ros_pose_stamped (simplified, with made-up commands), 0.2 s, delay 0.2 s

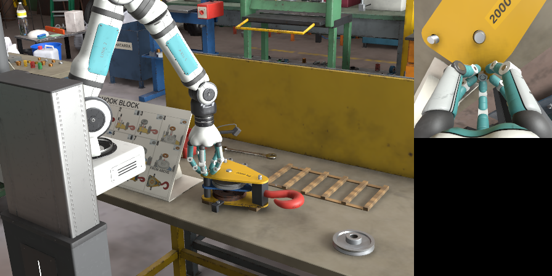R 381 -156 115, 0 0 -100, -98 20 0, 25, tips 0 -21 147, 20 -6 147, 13 17 147, -11 15 147, -20 -7 147. Base. Camera -907 -1144 833, 74 57 -35, 59 -80 -4
pose: {position: {x: 0.3814, y: -0.1563, z: 0.1150}, orientation: {x: 0.631, y: -0.776, z: 0.000, w: 0.001}}
gripper: {position: 0.0247}
thumb: {thumb_x: 0.0000, thumb_y: -0.0206, thumb_z: 0.1467}
index: {index_x: 0.0200, index_y: -0.0065, index_z: 0.1469}
middle: {middle_x: 0.0126, middle_y: 0.0171, middle_z: 0.1468}
ring: {ring_x: -0.0114, ring_y: 0.0154, ring_z: 0.1468}
little: {little_x: -0.0197, little_y: -0.0067, little_z: 0.1467}
base: {forward: 0.0000, left: 0.0000, turn_left: 0.000}

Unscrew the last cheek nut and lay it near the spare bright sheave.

pose: {position: {x: 0.3811, y: -0.1556, z: 0.1138}, orientation: {x: 0.843, y: -0.538, z: -0.002, w: -0.002}}
gripper: {position: 0.0008}
thumb: {thumb_x: 0.0000, thumb_y: -0.0091, thumb_z: 0.1418}
index: {index_x: 0.0046, index_y: -0.0016, index_z: 0.1397}
middle: {middle_x: 0.0029, middle_y: 0.0040, middle_z: 0.1397}
ring: {ring_x: -0.0030, ring_y: 0.0037, ring_z: 0.1397}
little: {little_x: -0.0051, little_y: -0.0014, little_z: 0.1397}
base: {forward: 0.0000, left: -0.0001, turn_left: 0.000}
